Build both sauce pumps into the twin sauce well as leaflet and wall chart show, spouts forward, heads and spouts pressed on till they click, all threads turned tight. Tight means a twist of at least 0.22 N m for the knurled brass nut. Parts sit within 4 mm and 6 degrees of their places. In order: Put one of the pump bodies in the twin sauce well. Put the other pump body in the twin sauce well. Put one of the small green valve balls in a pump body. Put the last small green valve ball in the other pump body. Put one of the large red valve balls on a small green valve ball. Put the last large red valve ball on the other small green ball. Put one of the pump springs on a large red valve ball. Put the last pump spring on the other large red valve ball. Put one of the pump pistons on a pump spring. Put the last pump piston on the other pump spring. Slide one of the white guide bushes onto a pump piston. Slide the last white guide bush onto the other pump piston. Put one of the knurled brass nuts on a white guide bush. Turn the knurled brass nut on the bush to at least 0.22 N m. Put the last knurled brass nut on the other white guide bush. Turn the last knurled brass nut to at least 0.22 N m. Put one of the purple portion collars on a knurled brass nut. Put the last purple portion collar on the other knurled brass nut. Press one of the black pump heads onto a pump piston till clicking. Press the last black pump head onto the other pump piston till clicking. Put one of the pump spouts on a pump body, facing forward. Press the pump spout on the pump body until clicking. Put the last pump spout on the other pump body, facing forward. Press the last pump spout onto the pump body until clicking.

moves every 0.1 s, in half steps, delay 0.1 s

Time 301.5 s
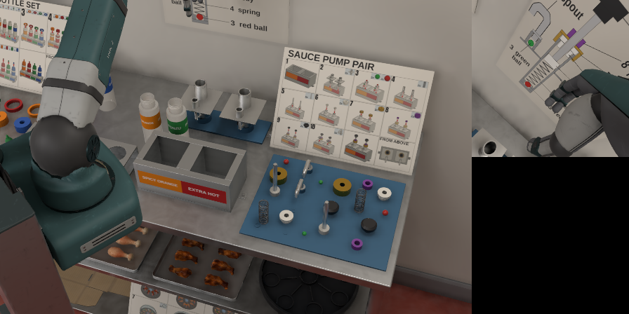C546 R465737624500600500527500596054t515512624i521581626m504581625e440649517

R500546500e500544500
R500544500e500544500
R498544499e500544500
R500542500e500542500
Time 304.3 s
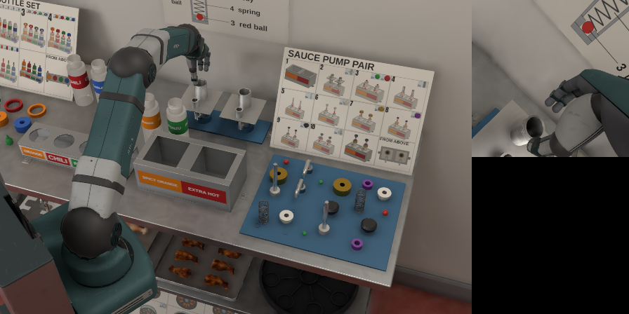C546 R465795624500600500527500596054t515512624i521581626m504581625e440708517

R501524498
R501544498
R501550498
R500538500t500505500i500495500m500495500
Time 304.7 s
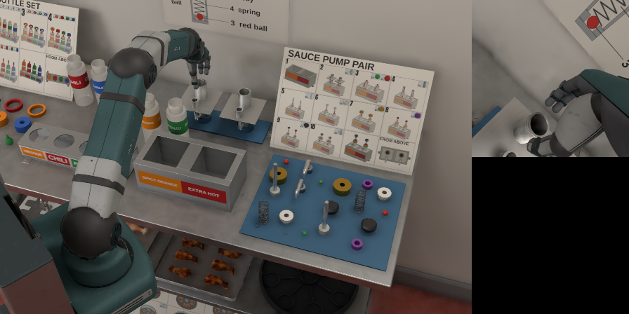C546 R466799624500600500527500596054t515512624i521581626m504581625e440709518

R500524500
R500516500t500505500i500495500m500495500
R500508500t500504500i500494500m500495500
Rt500504500i500494500m500495500
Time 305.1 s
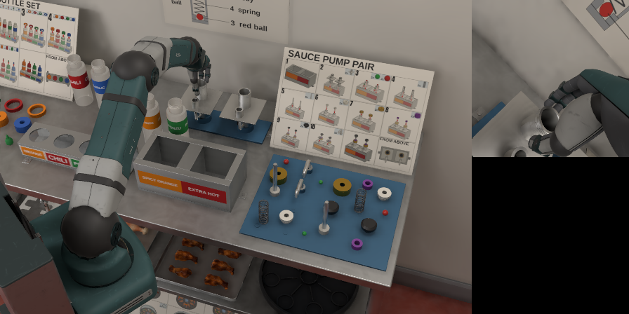C546 R466805624500600500527500596045t515517624i521577626m504577625e441712519

Rt500504500i500494500m500495500
Rt500504500i500494500m500495500
Rt500504500i500494500m500495500
Rt500499500i500499500m500495500
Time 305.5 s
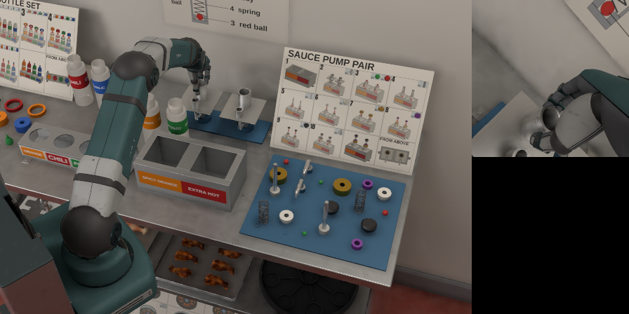C546 R466806624500600500527500596035t515521624i521570626m504571625e441712519

Rm500495500
Rt500507498i500494498m500498499
Rt501520495i500486496m500496498
Rt502525494i499484496m500495498
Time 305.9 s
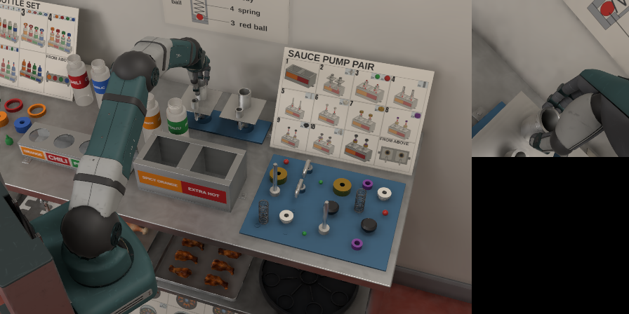C546 R466806624500600500527500596033t515519624i521568626m504567626e441712519

Rm500494498
Ri499484496
Ri499483495m500493497
R501496498t502523494
R501492498
R500488500t503525493i499482494
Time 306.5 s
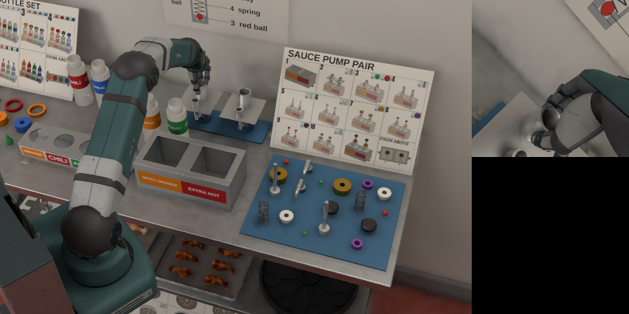C546 R465806624500600500527500596030t515522624i521568626m504567625e441712519

R500480500t503528492i500480493m501492497
R500470500t503530491i500479493m501491497
R501462498
R502450497t503530490
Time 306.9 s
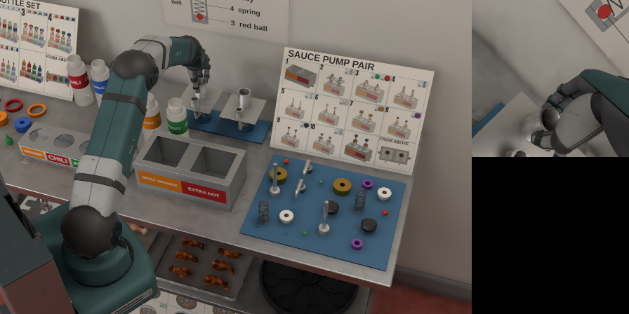C546 R465803624500600500527500596030t515522624i522567626m504567625e440711519

R504442493500502500500
R510430483
R518424469500504500500
R528416449499508502500
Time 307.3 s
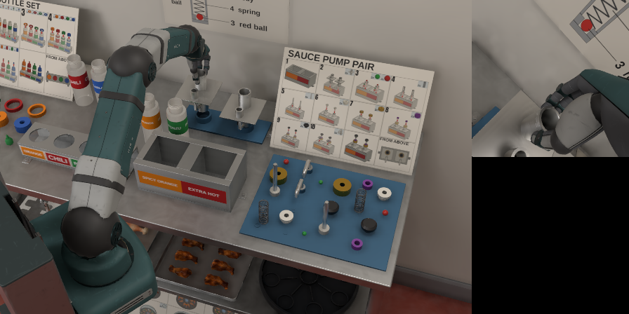C546 R466793622500600500527500596030t515522624i522567626m504567625e440705515

R531420432499510502500
R528428417499510502500
R521436408499508502500
R512446400497508501500
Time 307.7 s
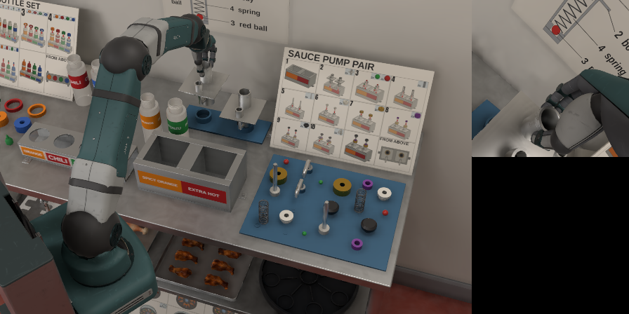C546 R472779610499600501533499594030t515523624i522567626m504567625e440692504

R500454398497506501500
R482466397
R464476400
R445488408499496502500
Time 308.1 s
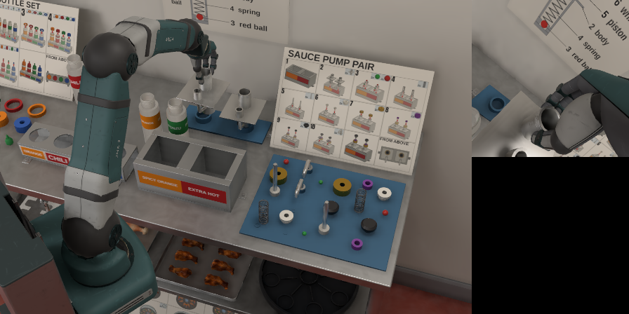C546 R471770590499600501537500593030t515523624i522567626m504567625e436679487

R430496417499494502500
R419506429497490501500t505530490i498479492
R412516441497486501500
R419528457497486501500
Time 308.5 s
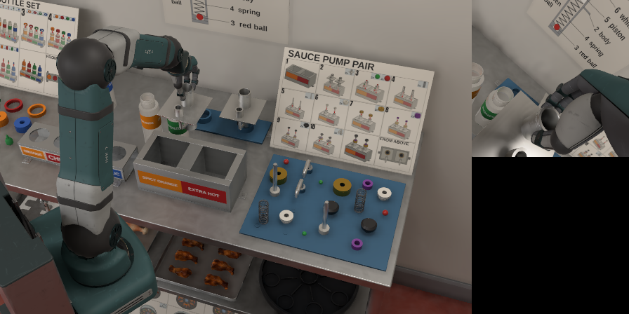C546 R460769574499600501535499594030t515523624i522567626m504567625e429671472

R435536473499488502500
R460552488
R481568496
R494580499
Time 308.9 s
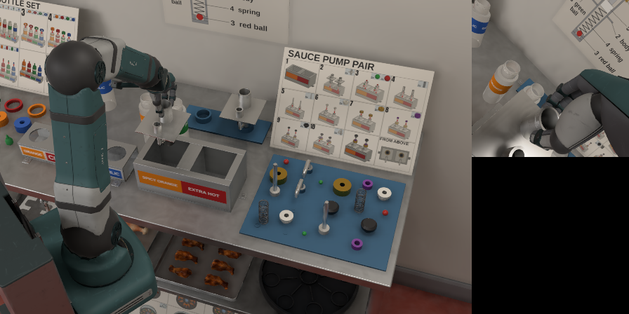C546 R446778567499600501526499597030t517522625i522567626m504567625e426670470

R497578501
R498562499
R498542499
R499520497
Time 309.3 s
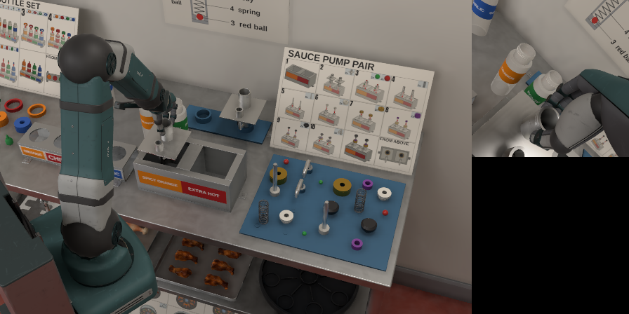C546 R445794567498600500526500597030t516522625i522567626m504567625e429675481

hold
hold
hold
hold
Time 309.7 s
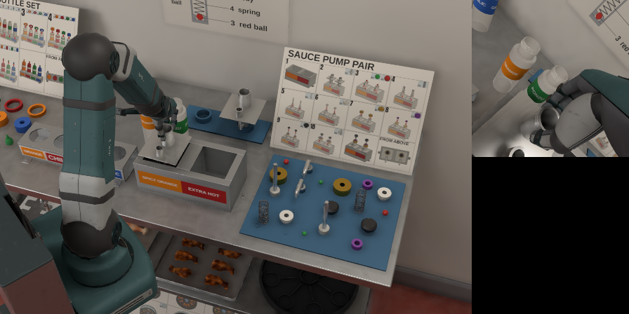C546 R445798566498600501526500597030t516522625i522567626m504566625e429676484

hold
R498492499
hold
Rt502530490m500492497
hold
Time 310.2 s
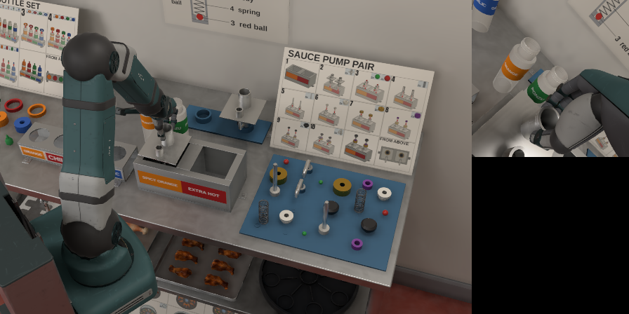C546 R445797566498600501526500597030t516522625i522567625m504566625e429676484

hold
R504502500495502501500
R508508502492502502500
R506512501
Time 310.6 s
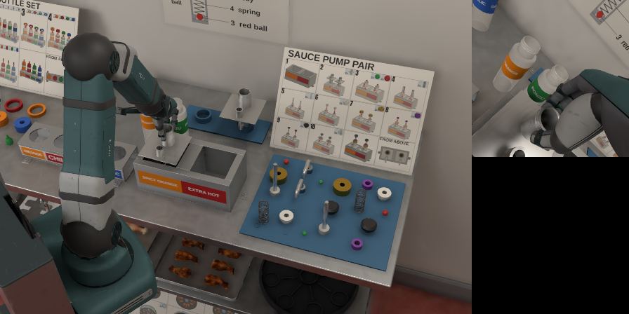C546 R445798567497600499526502596030t516522624i522567625m504567625e429676484

R503510499497500501500
R499508497
R498506499
R501508498
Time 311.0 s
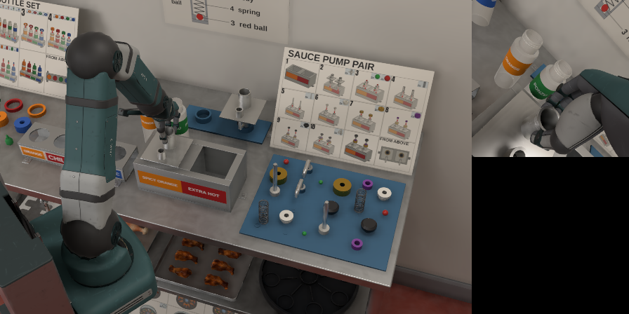C546 R445801567497600497526504596029t516522625i522567625m504566625e430678487

R503506499
R501504498
R501502498
hold
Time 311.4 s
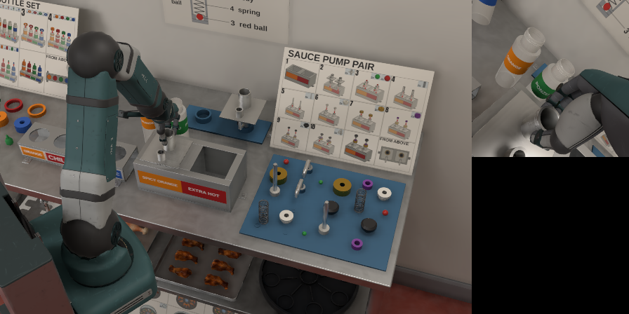C546 R445802567497600497526504596029t516522625i522567625m504566625e431678488

hold
R500496500
hold
hold
hold
R500494500
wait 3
R500500500t501522494i498485495m501495498
Rt500507499i499496499m500498500
Rt500499500i500501500m500501500
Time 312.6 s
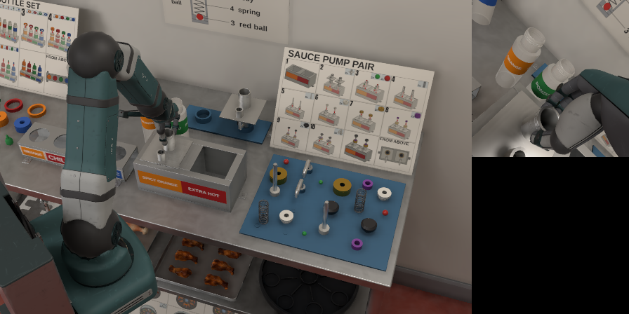C546 R445802567497600497526504596030t516522625i522567625m504566625e431678488

Rt500497500i501503500m500503500
R501500498t500496500i501506500m500506500
Rt500490499i500514500m500512500
Rt500492499i499511500m500511500
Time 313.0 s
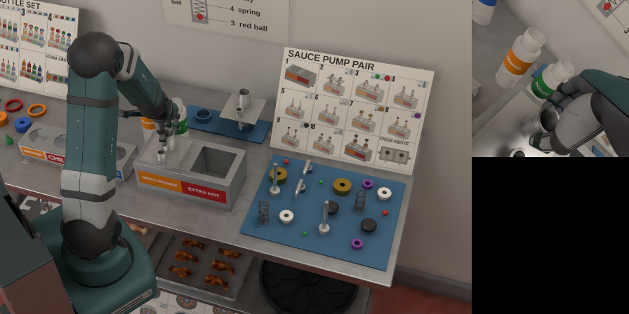C546 R445802567497600497526504596036t516518625i523570625m504569625e431678488

Rt500496500i499507500
Ri499501500
Rt500502500
hold
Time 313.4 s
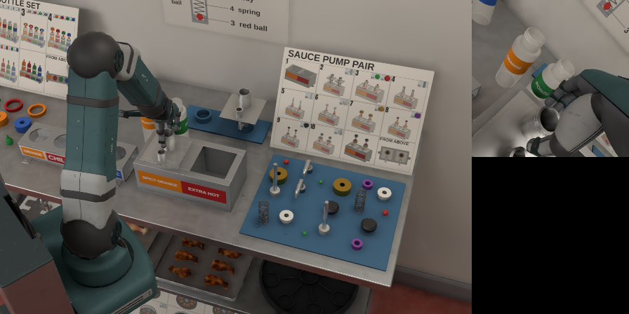C546 R445802567497600497526504596053t515513624i521581626m504580625e431678488

hold
R501480498
R503462499t500499500i500501500m500501500
R510448506500502500500
R520448517500504500500
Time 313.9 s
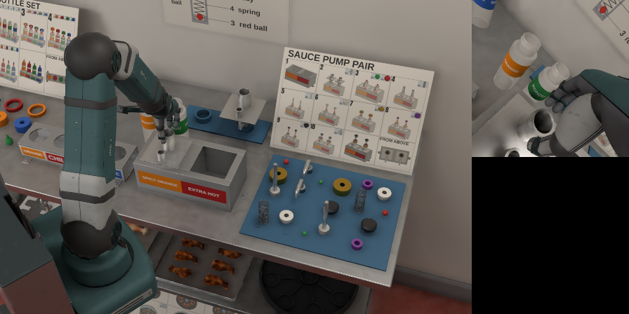C546 R446797567497600497527504596053t515513624i521581626m504581625e430677485

R542450536501506498500
R562456553501508498500
R577466566501510498500
R585476573503512499500
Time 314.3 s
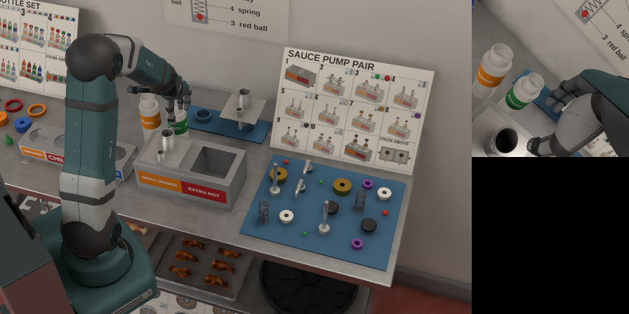C546 R455788575497600497531503595053t515513624i521581626m504581625e431676483

R586486574503510499500
R589490573501510498500
R588496575502508497500
R588504575504508498500
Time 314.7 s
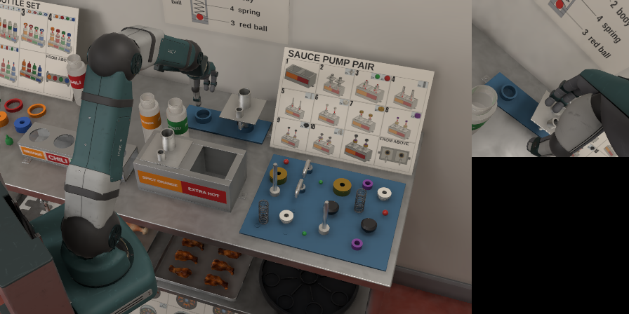C546 R473785590498600498538503592054t515513624i521581626m504581625e438682493

R587512572504508498500
R586518571504508498500
R578528564
R564536556502504497500
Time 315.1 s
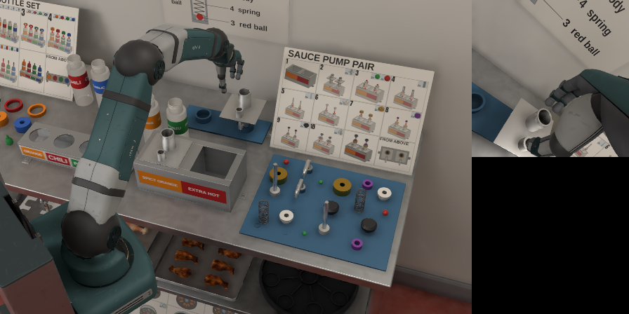C546 R490787605499600499543501590054t515513624i521581626m504581625e447695504

R545540538
R526538520503502499500
R510524506
hold
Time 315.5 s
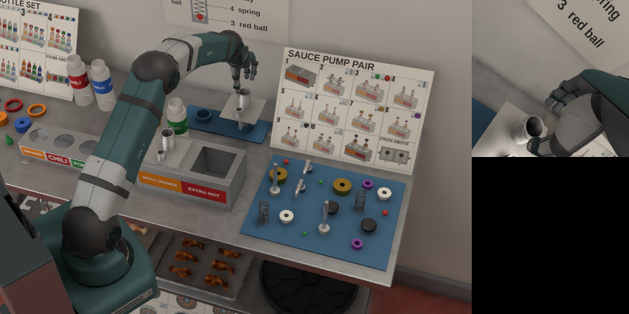C546 R498795612499600499545501589054t515513624i521581626m504581625e453707511

hold
hold
R500522500
R500544500
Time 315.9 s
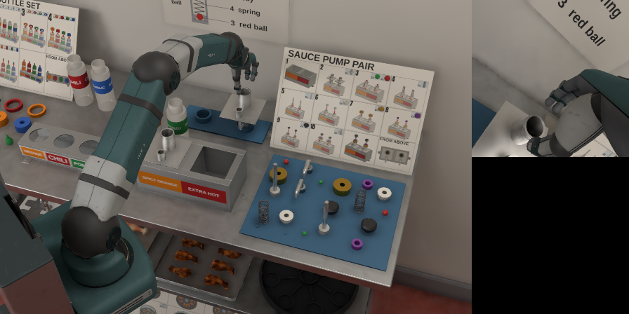C546 R499795612500600500545500589054t515513624i521581626m504581625e453708512

R500548500
R500536500t500505500i500495500m500495500
R498524499
R498518499t500505500i500495500
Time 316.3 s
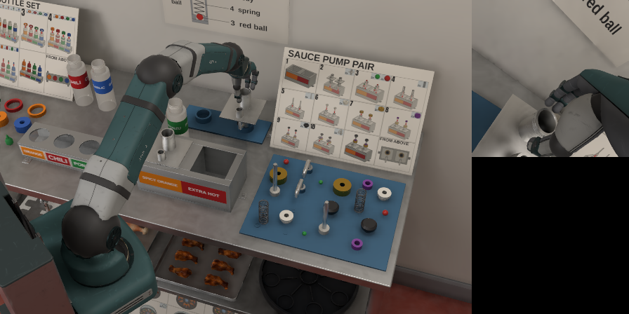C546 R499804612500600500545500589050t515514624i521579626m504579625e454711514

Rt500504500i500495500m500495500
R501502498t500504500i500494500
Ri500494500m500496500
Rt499504500i500494500m500496500
